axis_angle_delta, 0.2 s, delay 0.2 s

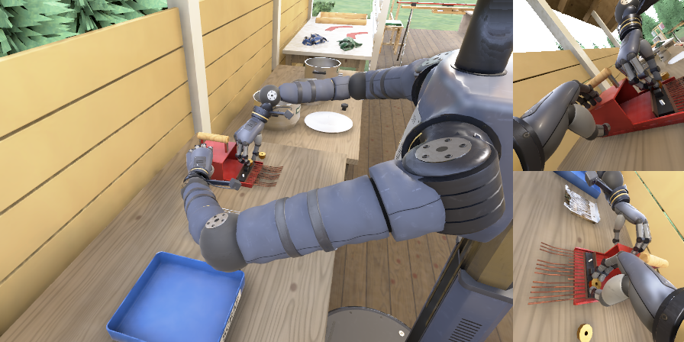R 561 -183 42, 1 2 -100, 35 94 2, 17, tips 16 31 124, 24 62 125, 6 64 125, -10 42 56, -22 42 51. L 650 -67 67, 35 -63 -69, -32 61 -72, 48, tips 15 -15 124, 21 -78 125, 4 -79 125, -12 -79 122, -28 -81 109. Base. Camera 157 630 628, 35 -74 -57, -91 -42 0

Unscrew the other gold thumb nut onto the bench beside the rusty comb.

right position: 0.5 -0.1 -0.1; rotation: 0.00 0.00 1.00 41.4; gripper: 0.2; thumb: -0.2 0.8 -0.2; index: 0.0 -0.3 -0.1; middle: 0.0 -0.5 -0.2; ring: 0.0 0.0 0.0; little: 0.1 0.0 0.0
left position: 0.0 0.1 -1.5; rotation: 0.73 0.68 0.05 2.1; gripper: 3.3; thumb: 0.0 0.1 0.0; index: 0.0 0.1 0.1; middle: 0.1 2.1 -0.5; ring: 0.0 -0.1 0.0; little: 0.0 0.0 0.0
base: 0.0 0.0 0.0
